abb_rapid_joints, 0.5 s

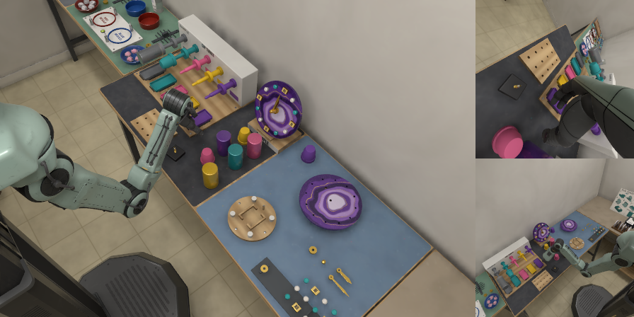R joints -16 18 116 15 -105 -73, 581 179 110, 41 -26 -88, 7 97 -25, 59, tips 19 17 148, 31 95 150, 8 95 150, -13 48 79. Torso joints 604. Base. Camera 131 -614 1210, 36 44 -82, 78 -63 1
MoveAbsJ [-16.2,17.7,115.8,15.5,-104.9,-73.2], vmax, fine, tool0;
g_MoveTo 59.3;
Set_thumb [19.0,17.0,148.4];
Set_index [30.5,95.4,150.1];
Set_middle [8.1,95.4,149.7];
Set_ring [-13.4,48.5,79.4];
Set_torso [604.0];
Set_base [0.0,0.0,0.0];

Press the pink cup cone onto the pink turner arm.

MoveAbsJ [1.5,13.4,117.4,32.3,-103.5,-65.0], vmax, fine, tool0;
g_MoveTo 59.1;
Set_thumb [19.4,16.9,148.0];
Set_middle [8.4,96.2,149.2];
Set_ring [-13.4,48.7,78.9];
